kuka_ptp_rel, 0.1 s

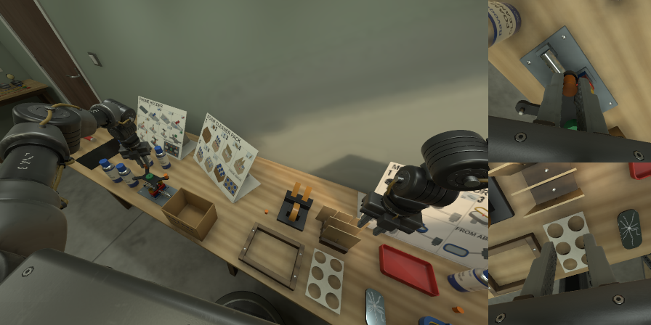R joints 110 44 -118 129 -71 3 12, 419 -291 241, 0 0 -100, -34 -94 0, 31. L joints 92 50 -123 48 -66 22 -59, 547 620 148, 0 0 -100, 48 -88 0, 15. Torso joints 829. Base. Camera 129 20 727, 68 17 -71, 24 -97 0

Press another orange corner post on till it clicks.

R: PTP_REL {A1 -0.01, A2 -0.05, A3 0.01, A4 -0.02, A5 0.00, A6 0.01, A7 0.03}
L: PTP_REL {A1 -0.24, A2 -0.03, A3 0.02, A4 -0.12, A5 0.17, A6 0.06, A7 -0.01}
L: GRIP(0.0)
